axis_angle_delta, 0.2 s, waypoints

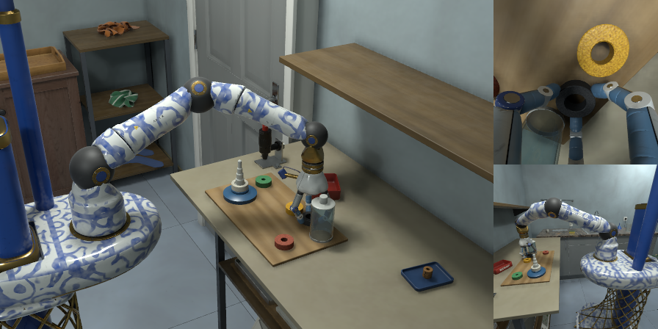R 621 -153 28, -1 -4 -100, 99 11 -2, 46, tips 0 -31 146, 27 15 146, -27 16 146. Base. Camera -144 -1365 982, 37 79 -48, 91 -42 0

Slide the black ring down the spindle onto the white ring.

position: 0.0 0.0 0.7; gripper: 3.1; thumb: 0.0 1.4 -0.5; index: -1.8 -1.0 -0.7; middle: 1.9 -1.2 -0.8
base: 0.0 0.0 0.0
